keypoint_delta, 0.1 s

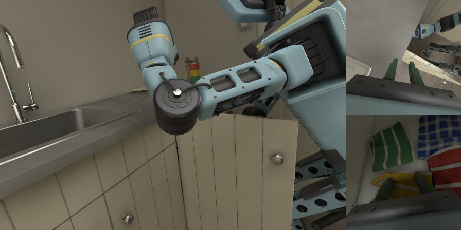R -40 519 954, -63 72 29, 44 2 90, 60. L -22 53 679, 17 88 44, 93 0 -37, 30. Base. Camera 1064, -3 26 96, 99 12 0

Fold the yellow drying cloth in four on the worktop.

R510504493501502499501501499 L500500500
